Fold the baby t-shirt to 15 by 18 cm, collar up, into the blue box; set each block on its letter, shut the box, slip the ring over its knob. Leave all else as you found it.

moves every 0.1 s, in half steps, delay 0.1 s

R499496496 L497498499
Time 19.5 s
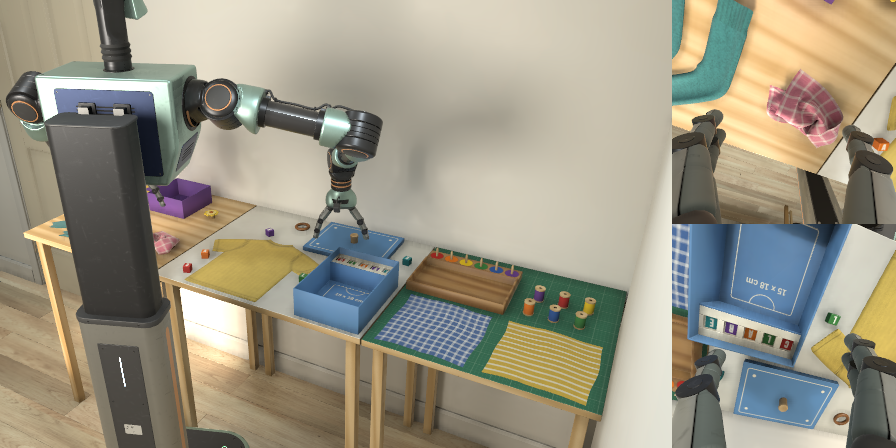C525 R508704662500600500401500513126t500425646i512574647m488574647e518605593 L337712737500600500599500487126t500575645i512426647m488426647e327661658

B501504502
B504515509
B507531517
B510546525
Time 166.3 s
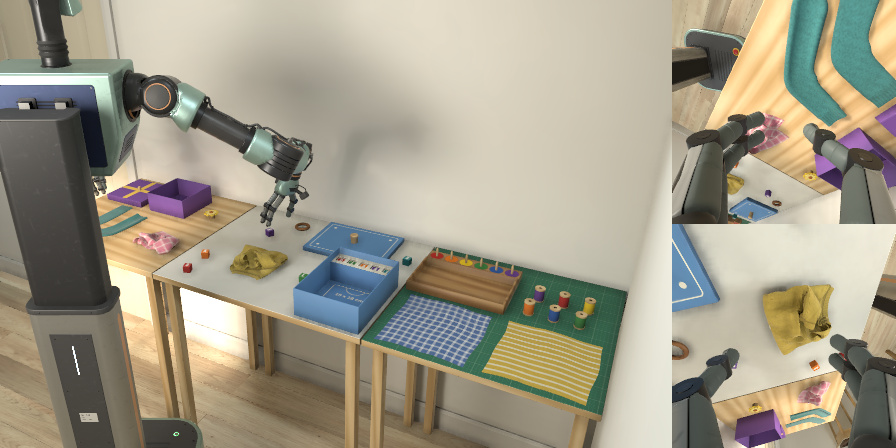C525 R458708699469595501445483418100t500441646i512558647m488559647e469630623 L302703745521597492489511599043t500530646i512471647m488471647e287654671

R458496530500494500500 B497491484
R454496533502494499500 B496490484
R451498534502492499500 B496489483
R448498538500492500500 B495488481
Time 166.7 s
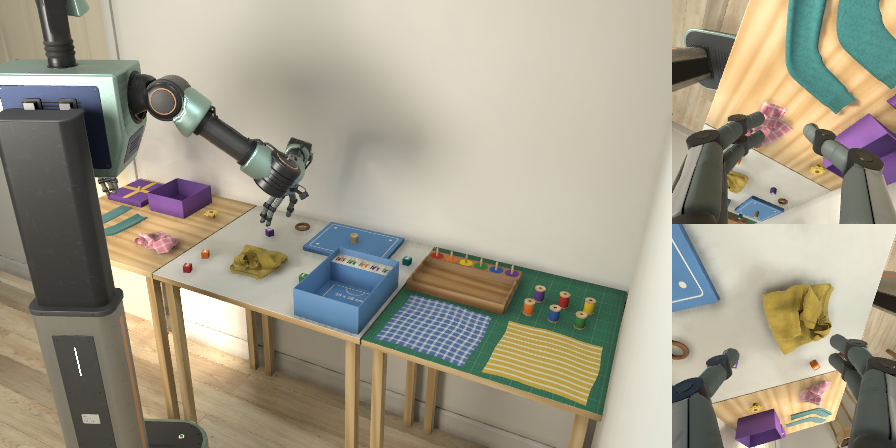C525 R458708700469595501445483418100t500441646i512558647m488559647e467640621 L312703746520597491493511599043t500530646i512471647m488471647e293654672

R446498538500492500500 B495487479
R443498542500492500500 B495487478
R441496542500490500500 B495486478
R436496546500490500500 B494486477
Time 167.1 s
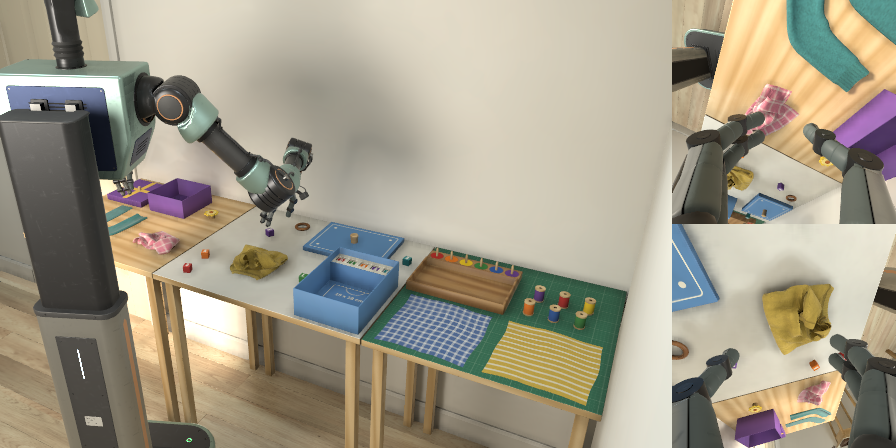C525 R458708699469595501445483418100t500441646i512558647m488559647e463651620 L326703745520597489499511599043t500530646i512471647m488471647e302654672

R433496549501490497500 B494485476
R433498549502490499500 B494485475
R431498550500490500500 B494484474
R435498549500490500500 B494485475
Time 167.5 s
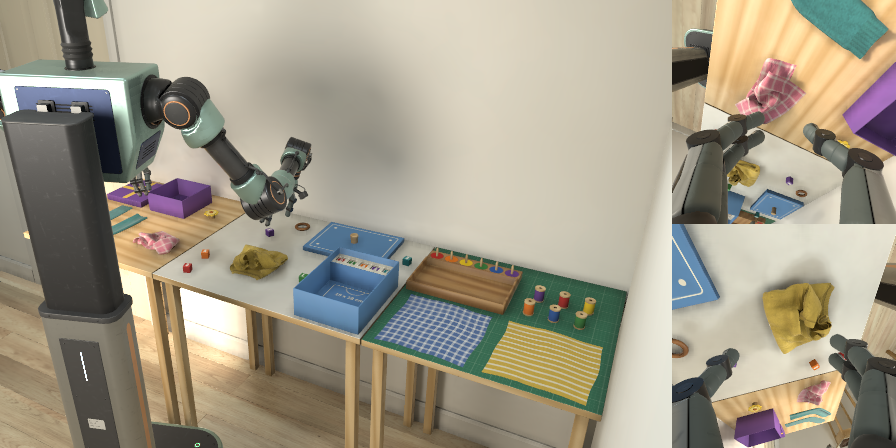C525 R458708700469595501446483418100t500441646i512558647m488559647e457658621 L342703743519597488506511599043t500530646i512471647m488471647e313654672

R429496551500490500500 B494484474
R432496547500490500500 B494484475
R427496551500490500500 B494484474
R433498549500490500500 B494485474
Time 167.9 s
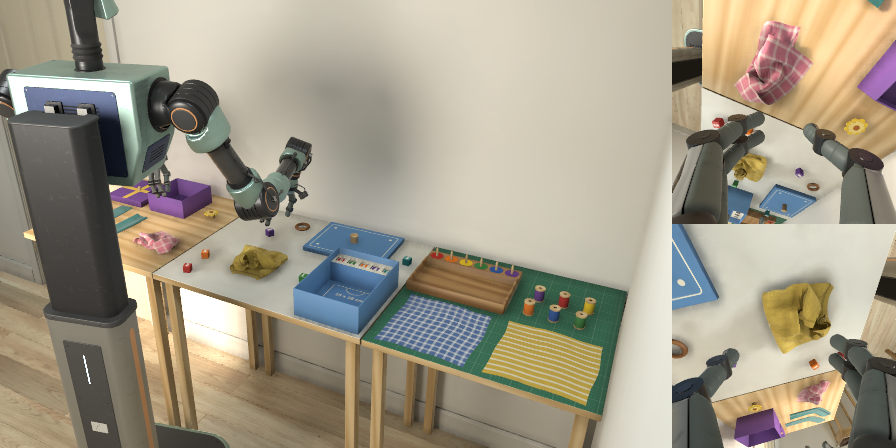C525 R458708700469595501446483418100t500441646i512558647m488559647e452661623 L359703740518597487514511598043t500530646i512471647m488471647e325654672

R433498549500490500500 B494485474
R431498550501490497500 B493484475
R435496549502490499500 B494485476
R436496546502490499500 B494485476
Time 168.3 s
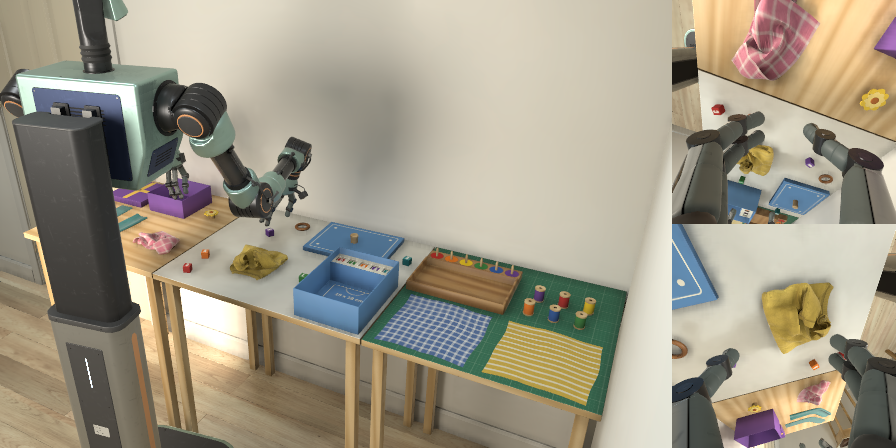C525 R457708700469595501446483418100t500441646i512558647m488559647e449660624 L374703736517597485521511597043t500530646i512471647m488471647e336654670

R440496545500492500500 B495486476
R443498542500492500500 B495486478
R443498542500492500500 B495487479
R444498541500492500500 B495487480
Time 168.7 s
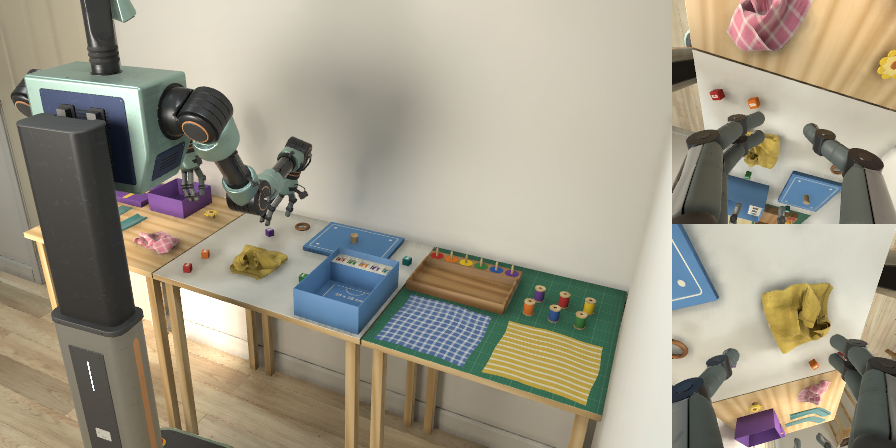C525 R458708699469595501445483418100t500441646i512558647m488559647e447657625 L389703731516597484527511596043t500530646i512471647m488471647e346654668

R449498537500492500500 B495489481
R454496531502492499500 B496489483
R458496530502494499500 B496490484
R461498527500494500500 B496491485
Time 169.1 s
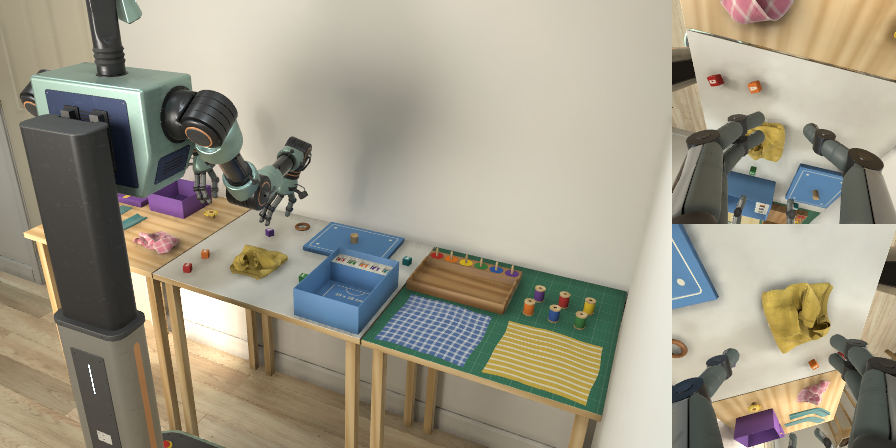C525 R457708699469595501446483418100t500441646i512558647m488559647e447653624 L400703726515597484532511594043t500530646i512471647m488471647e354654665

R468498524500496500500 B497492487
R468498522500496500500 B498493489
R473496518502496499500 B498494490
R479498514 B498495492
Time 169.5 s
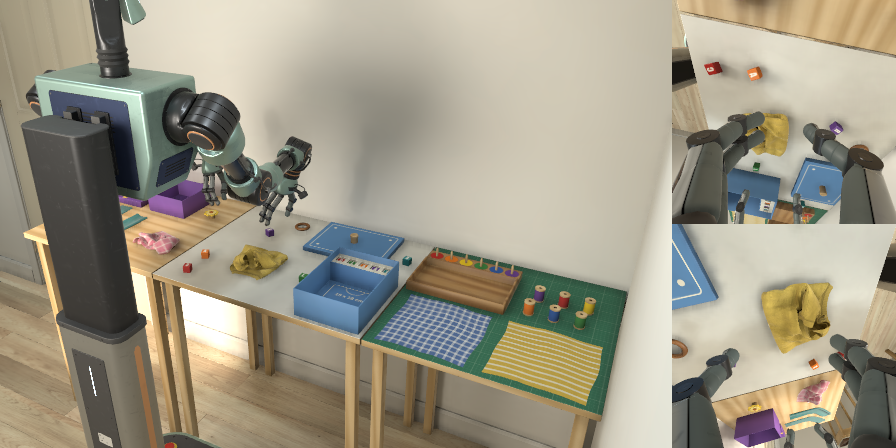C525 R457708699469595501445483418100t500441646i512558647m488559647e448649624 L408703723515597483536511593043t500530646i512471647m488471647e360654663

R484498510500498500500 B498496494
R486496507 B499497496
B499499497
R496498499
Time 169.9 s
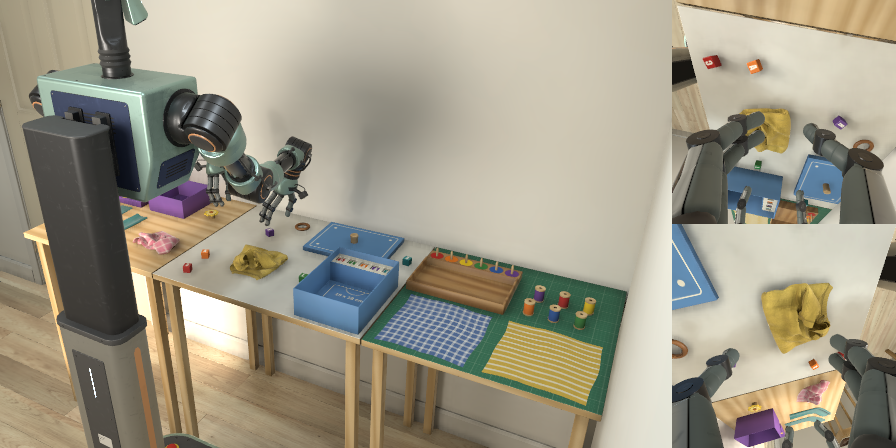C525 R458708699469595501445483418100t500441646i512558647m488559647e449647624 L411703721514597483537511592043t500530646i512471647m488471647e363654662

hold
R497498499
hold
hold
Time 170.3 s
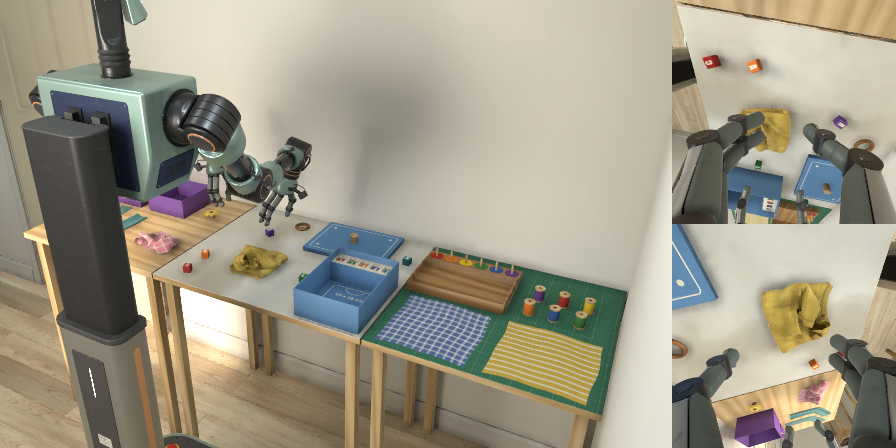C525 R457708699469595501445483418100t500441646i512558647m488559647e449647623 L411703721514597483537511592043t500530646i512471647m488471647e363654662

hold
R499496496498500501500t500508500i500494500m500494500 L510498492498500501500t500501500i500499500m500499500
R501494496t500514500i500488500m500488500 L521498486496500499500
R501492497496500501500i500488500m500488500 L532500482492500501500t500501500
R503490497495500504500i500488500m500488500 L539500478492500501500
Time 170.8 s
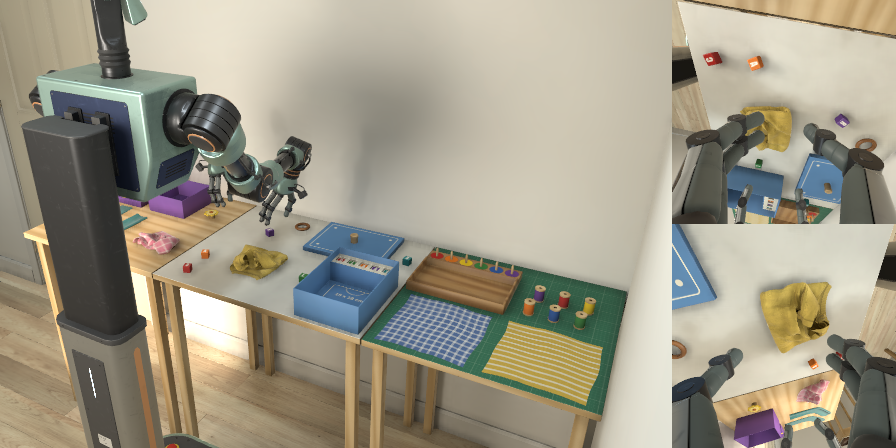C525 R457708699469595500445482418093t500445646i512555647m488555647e449647624 L412703721514597482537512592043t500531646i512471647m488471647e364654662

R501490497495500504500i500488500m500488500 L543500476490500501500
R502490495494500502500t500503500i500488500m500488500 L544500474490500501500
R501490496494500502500t500505500i500489500m500488500 L542500475490500501500
R501490496494500502500t500508500i500495500m500495500 L542500475492500501500
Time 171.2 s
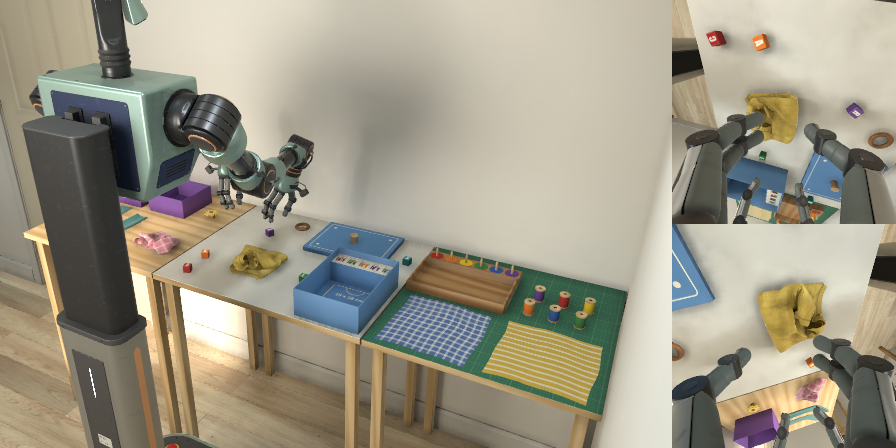C525 R458707699467594497445478419068t500454646i512540647m488540647e451644626 L421703716513596475537518591044t500531646i512470647m488470647e370650664

R501490496494500502500t500511500i500496500m500495500 L543500476492500501500
R501490496494502502500t500502500i500497500 L543500476490498501500
R501492496495502504500t500509498i500490498m500490498 L536498481492498501500
R501494496497500503500t500502500i500499500m500499500 L526498484494500500500
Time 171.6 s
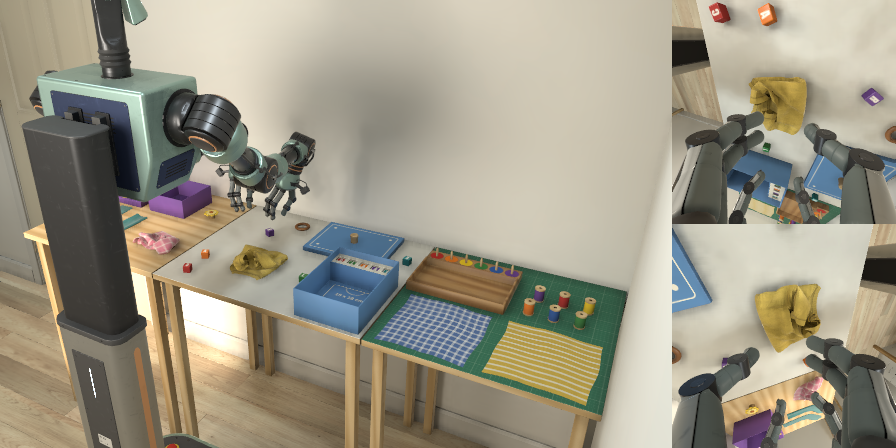C525 R458705699465593493446474420050t500464646i512532647m488531647e452642628 L431704711512594468537526589044t500531646i512470647m488470647e376644665

R499494498t500511498i500494499m500494499 L513500489
Rt500501501i500504501m500504501 L502498495
R497496497
hold
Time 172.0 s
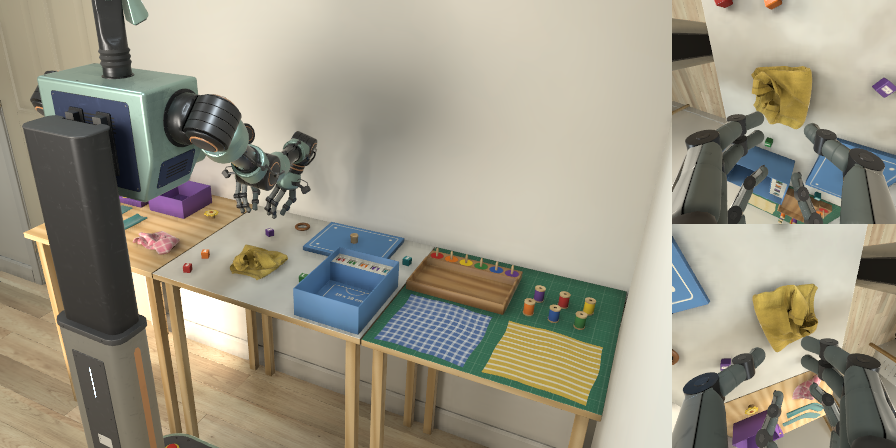C525 R458704699464593491446472421038t500471645i512527646m488527646e453640629 L435704709512593465537528589044t500531646i512470647m488470647e378641667

R499498496t500499500
hold
hold
L496496495
R501498496
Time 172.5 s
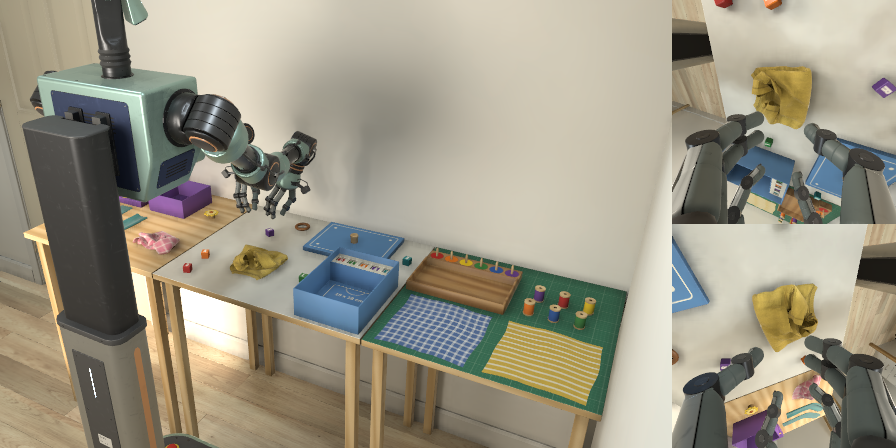C525 R458704699464593491446472421044t500469645i512530647m488530647e453640628 L434704709512593465537528589044t500531646i512470647m488470647e378641667

L496496495
hold
hold
hold
R499502496 L499502496
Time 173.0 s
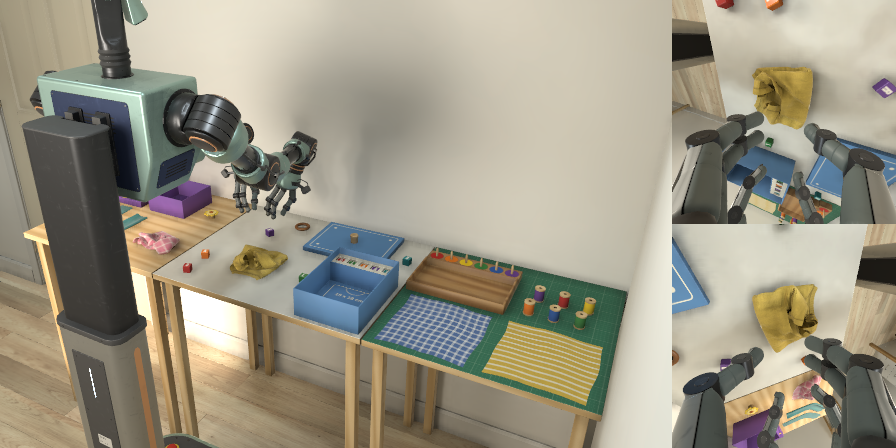C525 R459704698464593491446472421044t500469645i512530647m488530647e453641628 L434704709512593465537528589044t500531646i512470647m488470647e378642666

R499512496e504508505 L499512496e500510506
R499528496e504526505 L497528497e500526506
R499542496e504536505 L497544499e501536508
R499550498e505534507 L499550498e501536508
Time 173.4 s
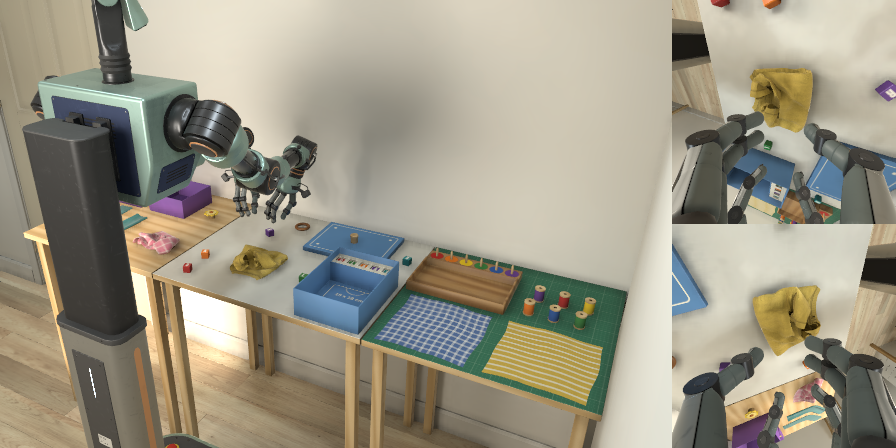C525 R459709698464593491446472421044t500469645i512531647m488530647e454643628 L434708709512593465537528589044t500531646i512470647m488470647e378645666

R497550499e505534507 L499550498e501536508
R497542497e504536505 L499542498e500538506
R499538496e501538504 L497538497e500538506
R499536496e503538503 L497536497e499538504
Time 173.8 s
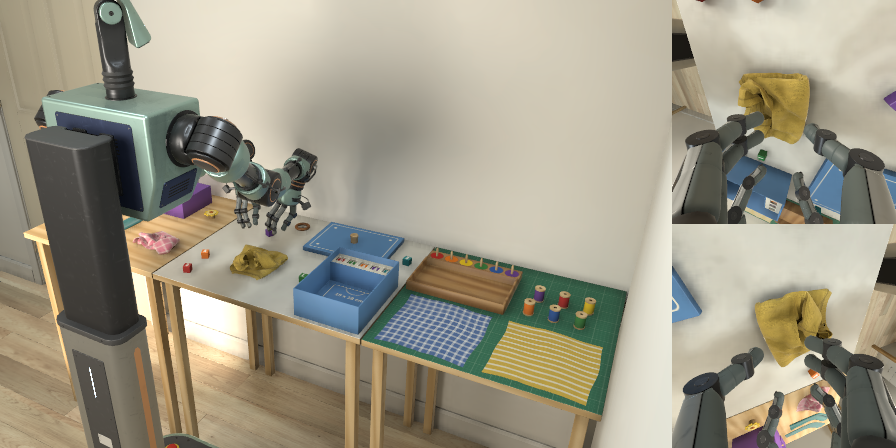C525 R459719699464593491446471421044t500469645i512531647m488530647e454652629 L434719709512593465537528589044t500531646i512470647m488470647e378654667

R499538496e504536505 L499538496e500538506
R499538498e504536505 L499538498e500536506
R499532498e501538504 L499532498e501538504
R499518496e501530502 L499520496e501532504
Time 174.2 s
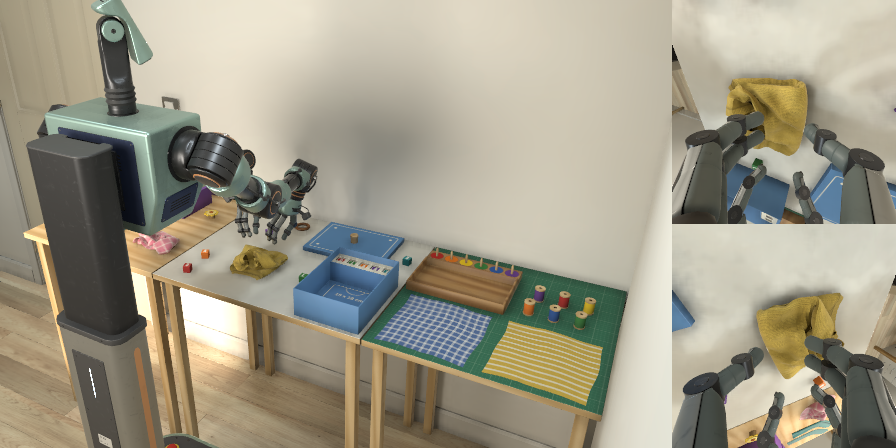C525 R459728698464593491446472421044t500469645i512531647m488530647e454661629 L434727709512593465537528589044t500531646i512470647m488470647e378663667

Re501514504 L499506496e501514504
R497498497 Le500498506
hold
hold
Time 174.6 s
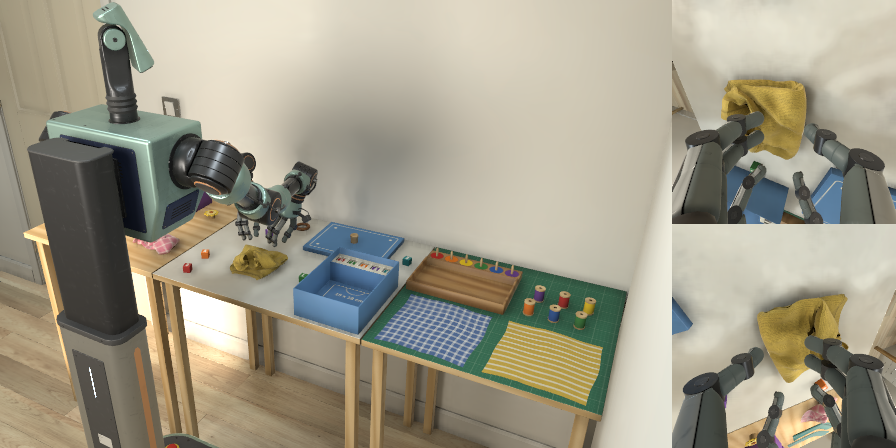C525 R458729698464593491446472421044t500469645i512531647m488530647e453666628 L434729709512593465537528589044t500531646i512470647m488470647e378667666

hold
R499500498 L497502499
R499504496 L497506497
R499508496 L497508497
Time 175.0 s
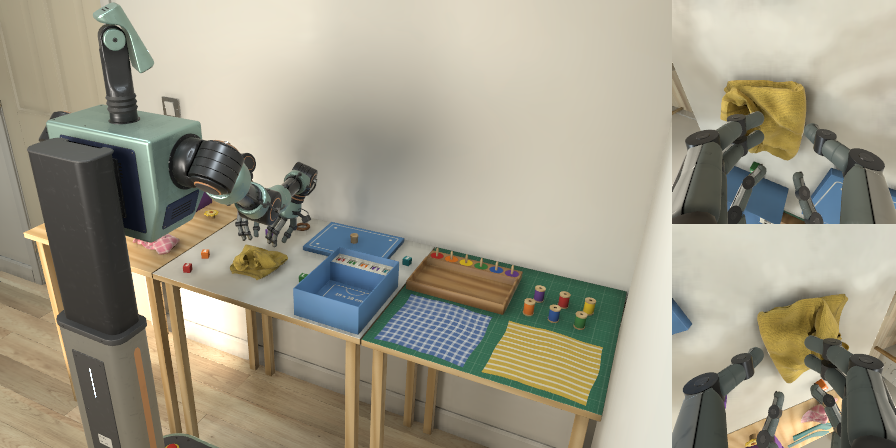C525 R458729699464593491446472421044t500469645i512531647m488530647e453666628 L434729709512593465537528589044t500531646i512470647m488470647e378667666

R499510496 L499510496
R499510498 L499510498
R499510498 L499510498
R499510496 L497508499
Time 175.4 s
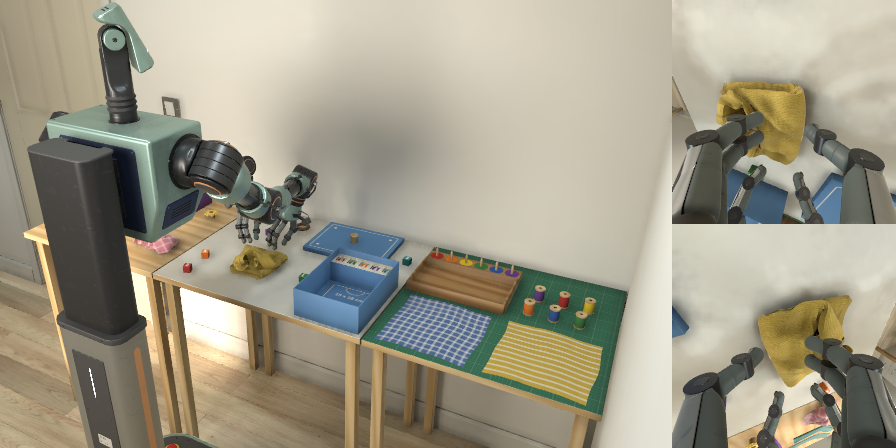C525 R458732699464593491446472421044t500469645i512531647m488530647e454665629 L434732709512593465537528589044t500531646i512470647m488470647e378667667

R499508496 L497508497
R499510496 L497510497
R499508498 L499510496
R499510496 L499510498
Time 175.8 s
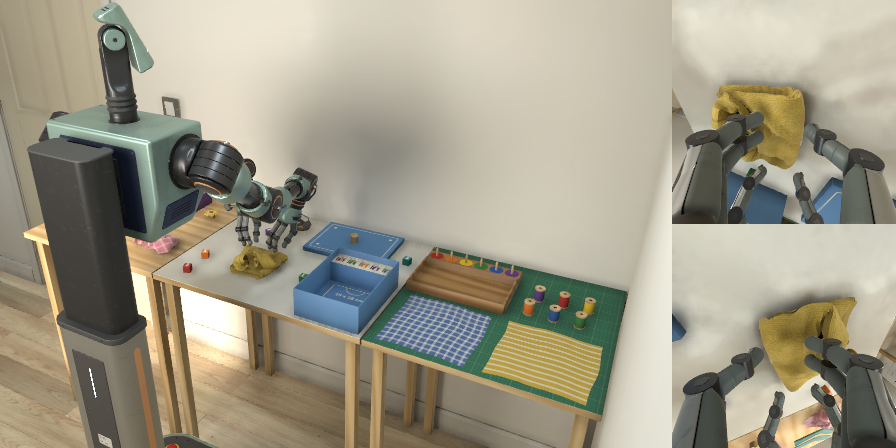C525 R459735698464593491446472421044t500469645i512531647m488530647e454665629 L434734709512593465537528589044t500531646i512470647m488470647e378667667

R497508497 L499510498
R497510497 L497510499
R497508499 L497508497
R499510496 L497508497499500498500
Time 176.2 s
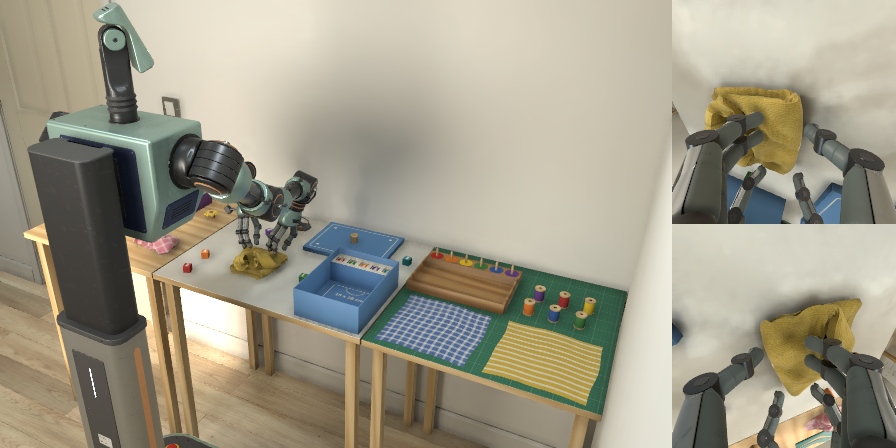C525 R458737699464593491446472421044t500469645i512531647m488530647e455664630 L434737709512593465537528589044t500531646i512470647m488470647e378666668

R499508498 L499510496
R499508496 L499510496
R499508498 L499510496
R498510494 L497508497
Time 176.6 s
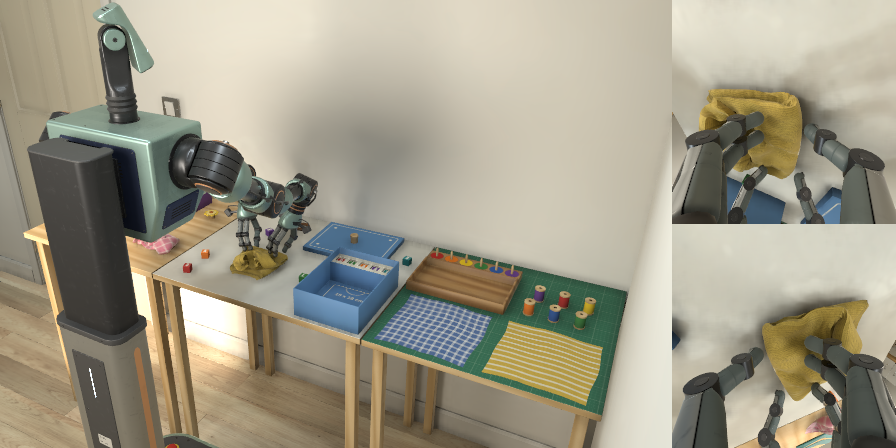C525 R458739699464593491446472421045t500469645i512531647m488530647e456662631 L434739709513593465537529588044t500531646i512470647m488470647e378665669

R499508496 L497508497
R496508495 L497508499
R499508496499500498500 L497510497
hold
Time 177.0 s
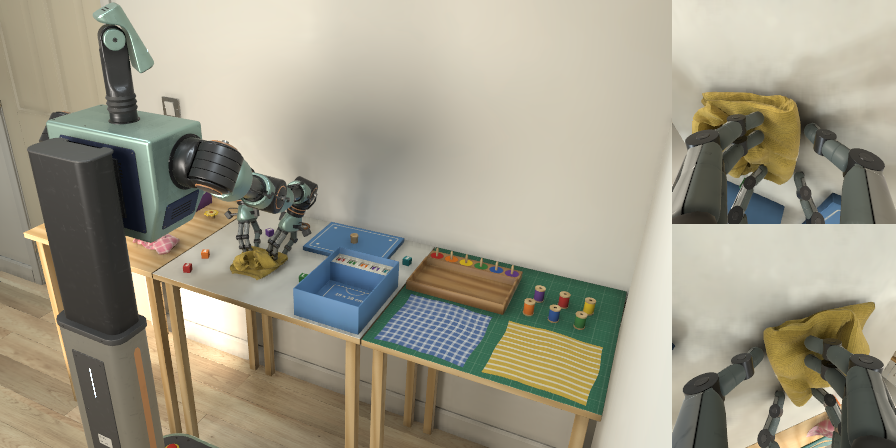C525 R458742699464593491446471421045t500469645i512531647m488530647e457659632 L434742709513593465537529588044t500531646i512470647m488470647e378663670

L496502495
hold
Rt500498501 Lt500502501
Rt500502501i500497500m500496500 Lt500498501i500504500m500504500
Rt500504500i500495500m500495500 Lt500496501i500505500m500505500
Rt500505500i500495500m500495500 Lt500495500i500505500m500505500
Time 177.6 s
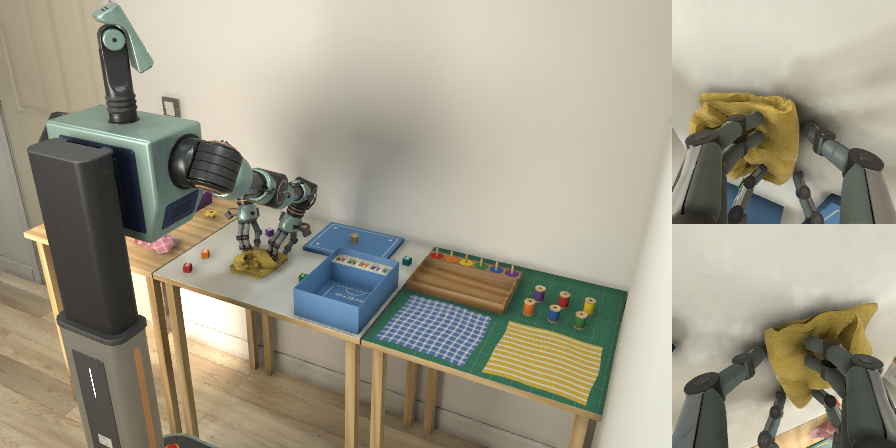C525 R459742699465593491446472421043t500470645i512530647m488530647e458656634 L434742709513593465537528589042t500530645i512470647m488471647e378663671

Rt500505500i500495500m500495500 L495502493t500494500i500506500m500505500
R495498493t500505500i500495500m500495500 Lt500494500i500506500m500506500
R495498493502500499500t500505500i500495500m500495500 L495500493500498500500t500495500i500506500
Rt500505500i500495500m500495500 Lt500495500i500506500m500506500
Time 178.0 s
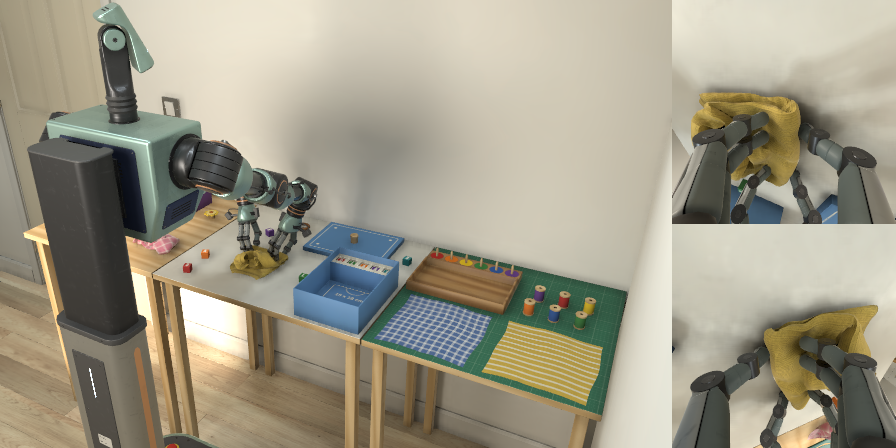C525 R459743699465593491446472421031t500476645i512524647m488524647e458656634 L434742709513593465537528589029t500523646i512477647m488477647e378663671

R498496494t500505500i500495500m500495500 Lt500495500i500506500m500506500
Rt500505500i500495500m500495500 Lt500495500i500506500m500506500
R499496496502500499500t500505500i500494500m500495500 L497498497502502499500t500495500i500507499m500506500
Rt500505500i500494500m500494500 Lt500495500i500507499m500506500
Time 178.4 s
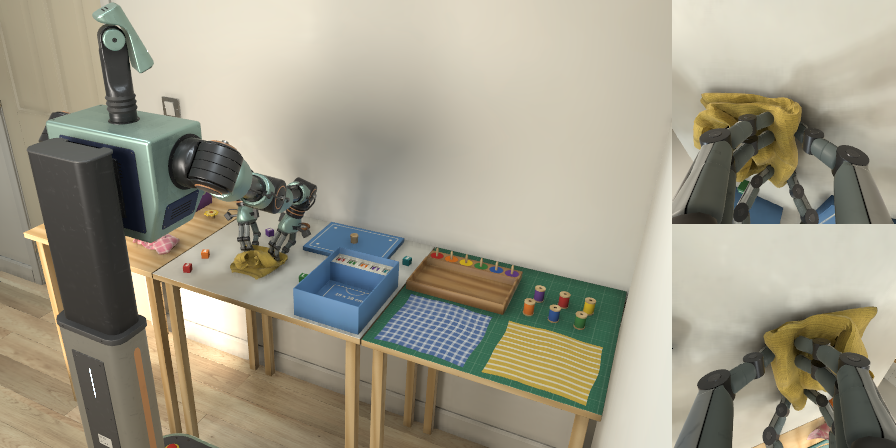C525 R458743699465593492446472421019t500482645i512519647m488518647e457659632 L434742709513593465536528589019t500517646i512481648m488483647e378664670

Rt500505500i500494500m500494500 L499500496502500499500t500494500i500507499m500507499
R499498496t500505500i500494500m500494500 Lt500494499i500507499m500507499
R499498496502500499500t500505500i500493499m500494499 Lt500493499i500505499m500507499
Rt500506500i500493499m500493499 L497500497502500499500t500498499i500503499m500507499
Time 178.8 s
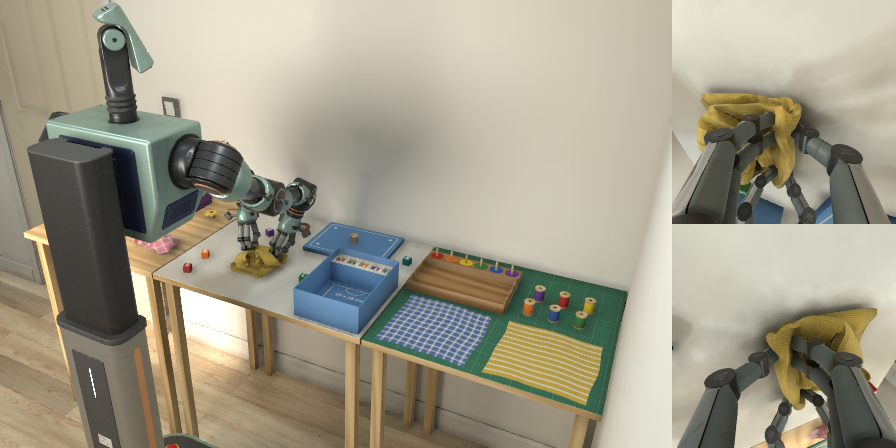C525 R458743699465593492446473420009t500487646i512514647m488513647e456660632 L434742709513593466537527589011t500513646i512484648m488488647e378664669

R499500496t500506499i500493499m500493499 Lm500507499
Rt500502499i500493499m500493499 L497502497m500508499
Ri500497499m500492499 Lm500508499
R499500496502500499500t500511495i500491496m500491496 L497502499502500499500m500504498
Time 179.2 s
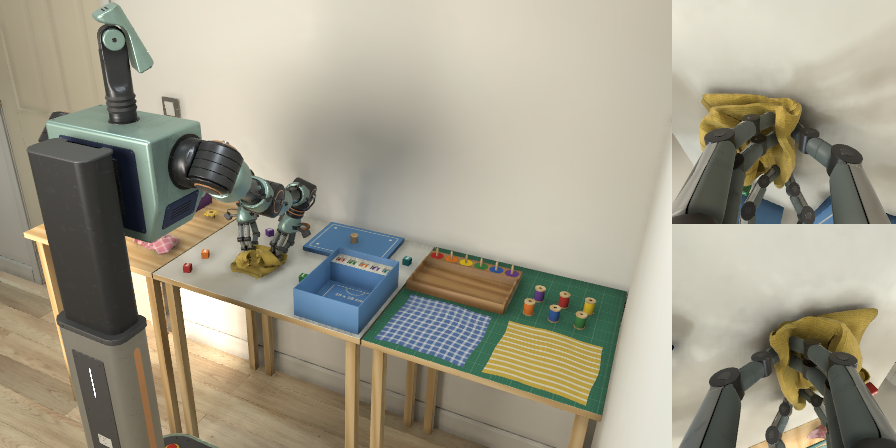C525 R458743699465594493446474420005t500488647i512511648m488510648e456661631 L434742709514593467537526589009t500514646i512484648m488491648e378665669

Rt500521490i500484493m500486493 Lt500489496i500509497m500509496
Rt500529484i500478489m500480488 Lt500480491i500516494m500516492
Rt500527485m500480489 Lt500474486i500522490m500522489
hold
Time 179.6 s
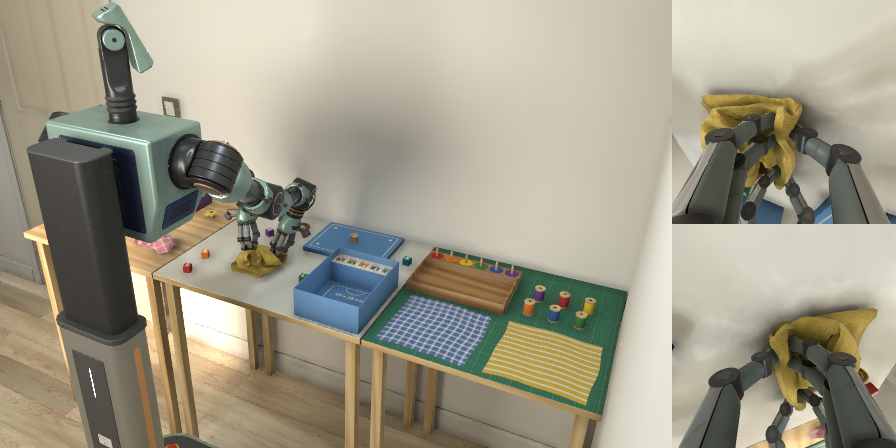C525 R458743699465594494446475420003t500489646i512510647m488509647e455662630 L434742709514593467537526589004t500510645i512486647m488492648e377666668

hold
Ri500480490 Li500518492
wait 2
R499494498502500499500 L500496500502500499500
R502486499503500497500 L501488504504500499500
R503474501505500496500 L505478507505500496500
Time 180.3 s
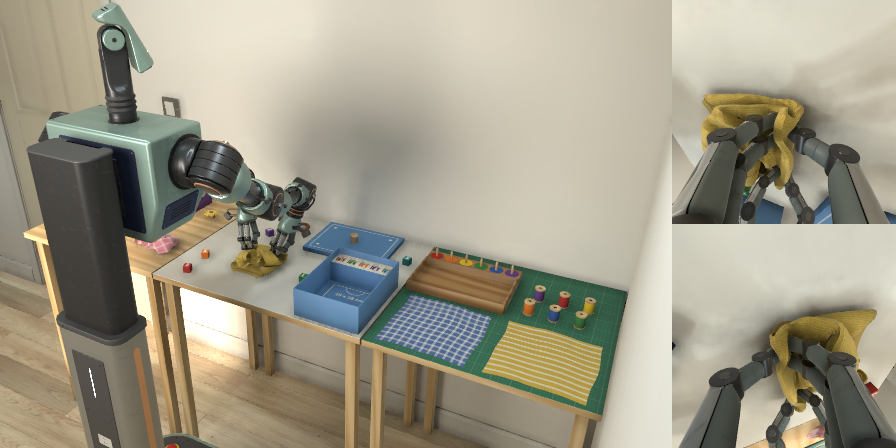C525 R458742699466594494446475420002t500490646i512509647m488509647e455663630 L434742709514594468537525589002t500509645i512489646m488492648e377666668

R503464501505500496500 L505466509505500496500
R501458504506500498500 L505460509507500495500
R502456506508500497500 L505458509508500497500
R505456507508500497500 L506456511508500497500
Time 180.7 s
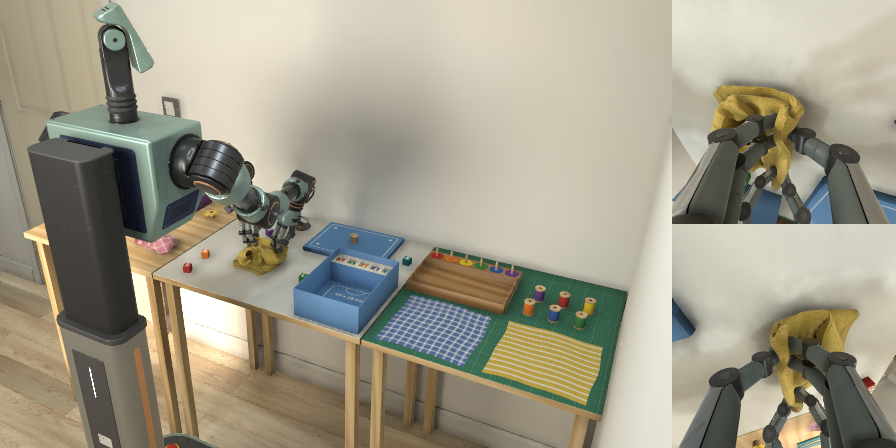C525 R459735700468595498445480419002t500490646i512509647m488509647e452668627 L435736712516594472538521590002t500509645i512489646m488493648e377668666

R505456507507500495500 L507454513507500495500
R505456507507500495500 L507456513507500495500
R503456508507500495500 L506456511507500495500
R503454508508500497500 L504456511507500495500
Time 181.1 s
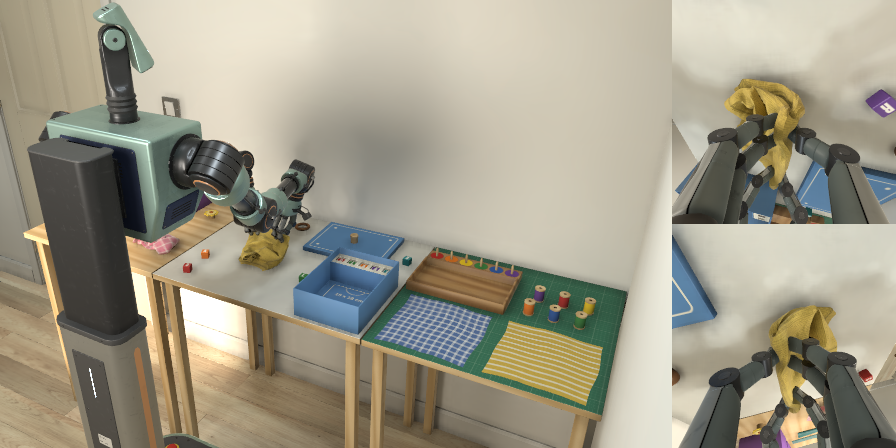C525 R461726702471596503444485418002t500490646i512509647m488509647e450670625 L437727715519595476538515591002t500509645i512489646m488493648e377669665

R505456507506500498500 L503456509508500497500
R505456509505500496500 L506456511508500497500
R506456511507500495500 L506456511505500496500
R505456509507500495500 L506456511505500496500
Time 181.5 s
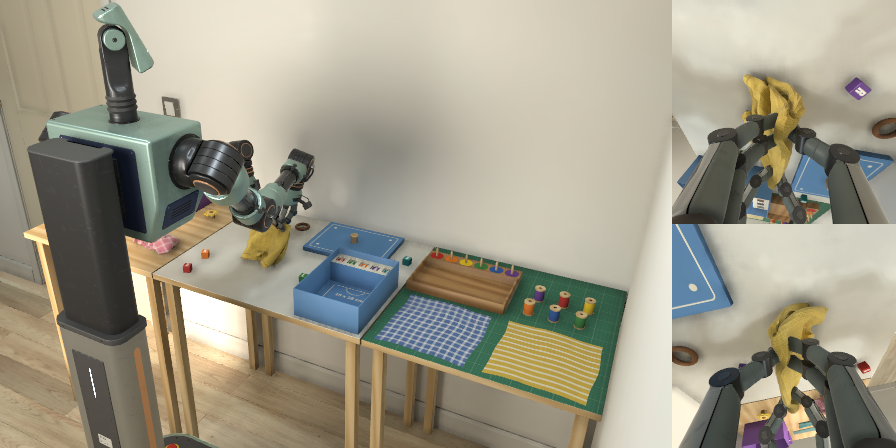C525 R462717705473596507444490418002t500490646i512509647m488509647e450669626 L438718718521596481538510592001t500509645i512489646m488493648e378669664

R505458509507500495500 L503456509508500497500
R505456509508500497500 L505454509509500497500
R505456509508500497500 L505454509507500495500
R505458509505500496500 L505456509505500496500
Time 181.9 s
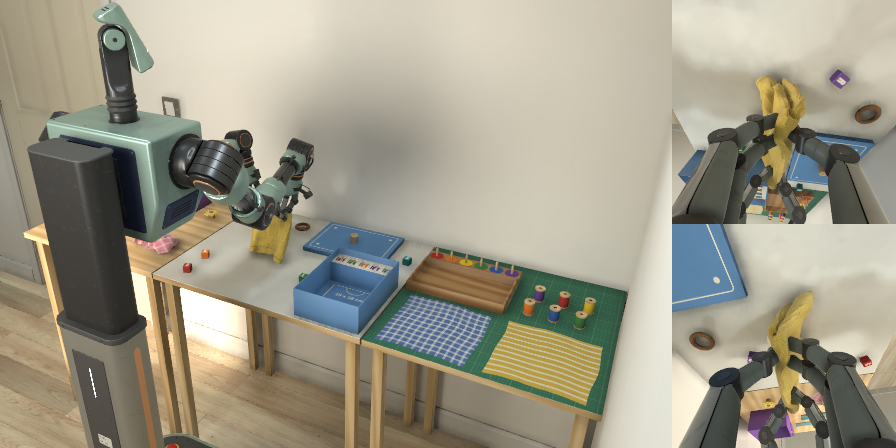C525 R463709707475596512444496417002t500490646i512509647m488509647e449669627 L440709720524596486538504592001t500509645i512489646m488493648e379667664

R503462509505500496500 L505462507505500496500
R503470508506500498500 L501470504506500498500
R501480504504500499500 L501478502504500499500
R500488500
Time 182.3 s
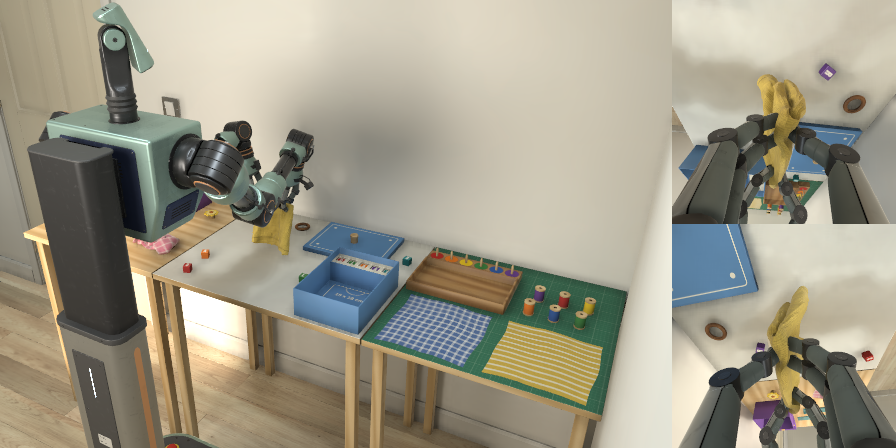C525 R464702709477596516444500417002t500490646i512509647m488509647e449667628 L441703722526596489538500592001t500509645i512489646m488493648e380666665

R499494498
L497498499
hold
hold
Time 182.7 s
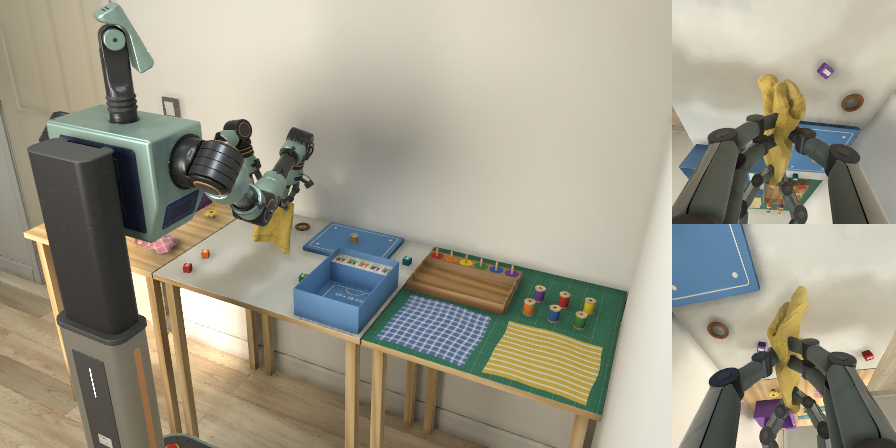C525 R464702710477596516444500417002t500490646i512509647m488509647e449666629 L441702722526596489538500592001t500509645i512489646m488493648e381666665

hold
R499494498 L499494498
R499484498e503484501 L499484498e499484503
R499468498e503468501 L499468498e499468503
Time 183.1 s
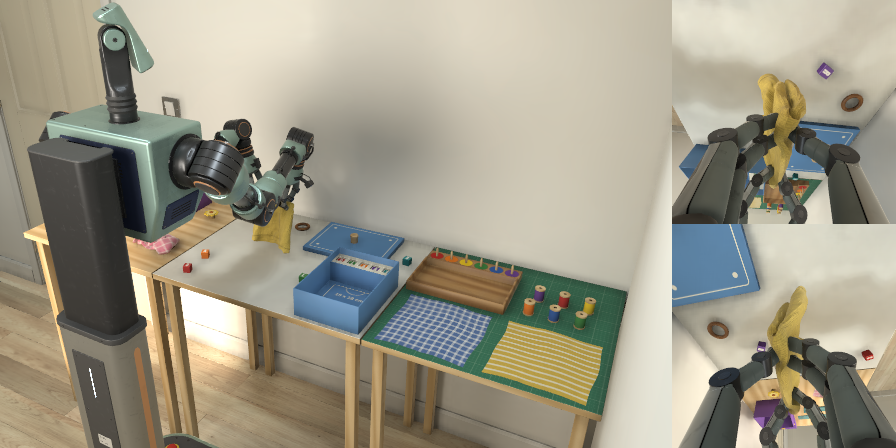C525 R464701710477596516444500417002t500490646i512509647m488509647e449666629 L441701722526596489538500592001t500509645i512489646m488493648e381666665

R499452496e503456501 L499452496e501456502
R499446496e503452503 L499446496e501452504
R497450497e503452503 L499450496e499452504
R497454499e503452503 L497454499e499454504
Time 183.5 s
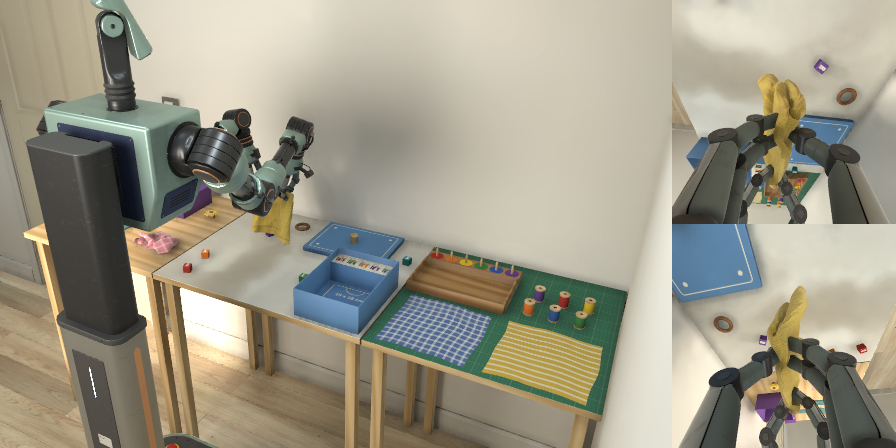C525 R464692709478596516444500417002t500490646i512509647m488509647e449659629 L441692722526596490538500592001t500509645i512489646m488493648e381658665

R499458498e503456501 L497458499e499456503
R499460498e503456501 L497460499e499456503
R499458498e503456501 L499458496e499456503
R499456496e503454501 L499456496e499454503
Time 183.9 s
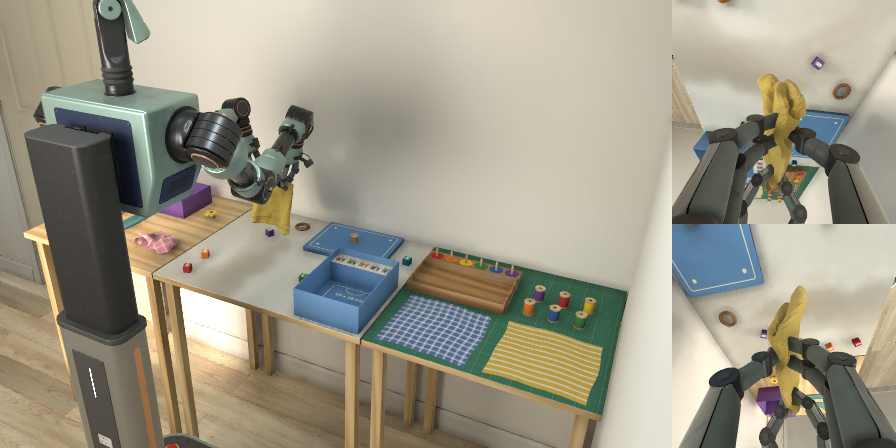C525 R464683710477596516444500417002t500490646i512509647m488509647e449650629 L441683722526596489538500592001t500509645i512489646m488493648e381650666

R499460496e503456501 L499460496e499456503
R499472496e502462499 L499472498e499460503
hold
hold
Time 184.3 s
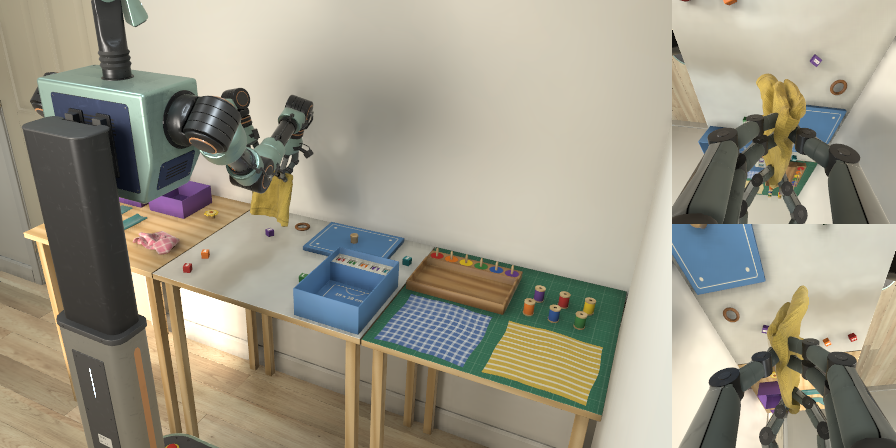C525 R464676709478596516444500417002t500490646i512509647m488509647e449642629 L441677722526596489538500592001t500509645i512489646m488493648e381641665

hold
hold
hold
hold
hold
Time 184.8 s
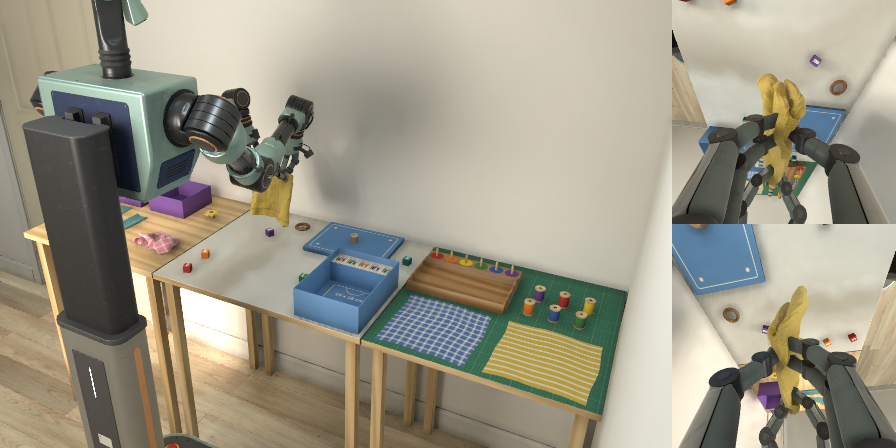C525 R464677710478596516444500417002t500490646i512509647m488509647e449642628 L441677722526596489538500592001t500509645i512489646m488493648e381641665

hold
hold
hold
hold
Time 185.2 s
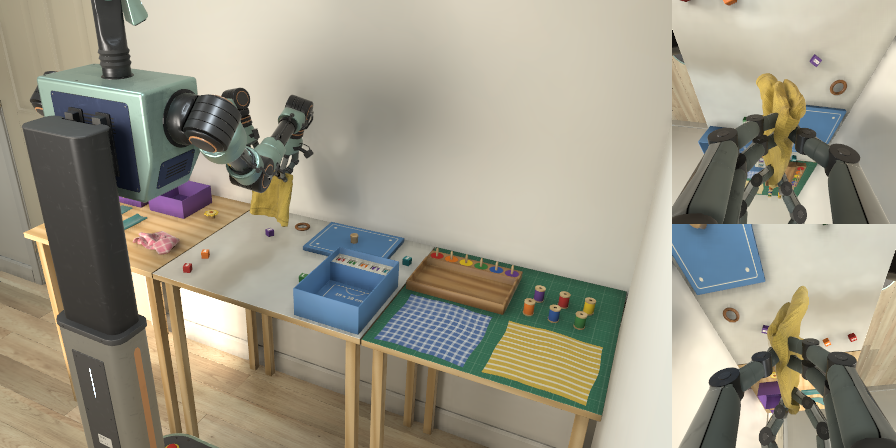C525 R464677709478596516444500417002t500490646i512509647m488509647e449642628 L441677722526596489538500592001t500509645i512489646m488493648e381641665

hold
L497496497
hold
hold
